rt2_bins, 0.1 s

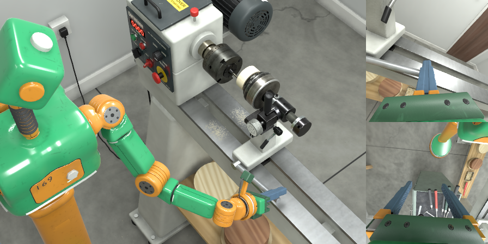R 267 -235 1308, 0 0 -100, 0 100 0, 80. L 374 504 953, 0 89 -46, 87 23 44, 0. Camera 927 -170 2422, -50 33 -80, 60 80 -4

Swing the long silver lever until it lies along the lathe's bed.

0 128 128 128 128 128 128 0 128 128 129 128 128 128 255
